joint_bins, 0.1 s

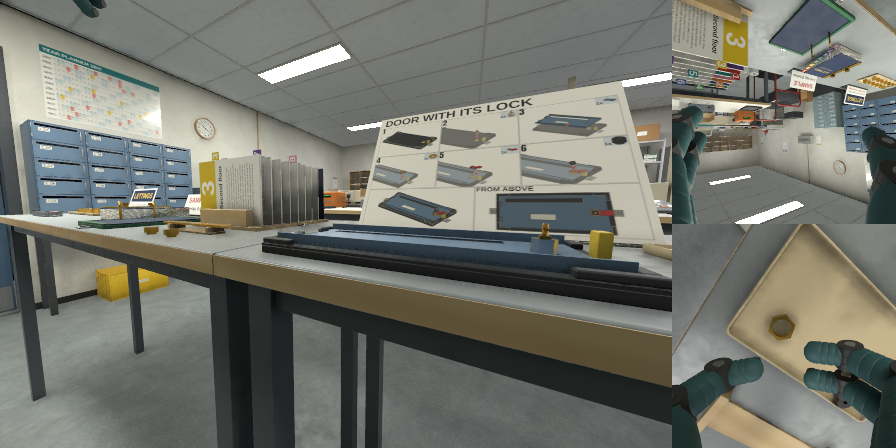R joints 120 78 -69 117 107 -95 20, 451 -194 58, 1 1 -100, 66 75 1, 29, tips 0 -24 130, 12 22 131, -12 22 131. L joints 167 34 51 125 88 98 -15, 206 578 335, 65 58 -50, -63 78 8, 126, tips 0 75 145, 12 -74 147, -12 -74 147. Torso joints 355. Base. Camera 166 54 61, 81 58 -9, 58 -81 0

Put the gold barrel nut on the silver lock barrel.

125 127 127 132 125 132 133 58 128 128 128 128 128 128 128 128 128 128 128 128 128 128 128 128 255 128 128 128 128 128 128 128 128 128 128 128 128 128
